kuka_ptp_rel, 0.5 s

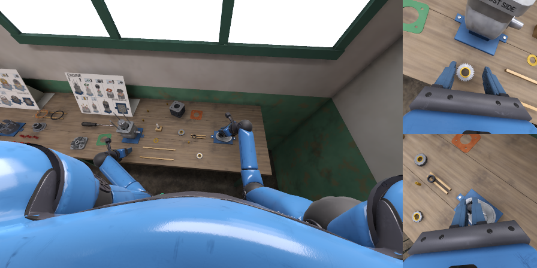R joints -4 9 90 25 -74 134, 576 -89 95, 38 43 -82, 75 -66 0, 14. L joints 56 0 92 26 -67 131, 400 538 40, 56 13 -82, 22 -98 0, 62. Torso joints 801. Base. Head 5 60. Camera 97 6 860, 50 4 -87, 9 -100 0

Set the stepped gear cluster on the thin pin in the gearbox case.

R: PTP_REL {A1 0.15, A2 -0.02, A3 -1.47, A4 0.26, A5 1.27, A6 -0.78}
R: GRIP(0.0)
L: PTP_REL {A1 -0.08, A2 0.00, A3 0.00, A4 -0.06, A5 0.03, A6 0.08}
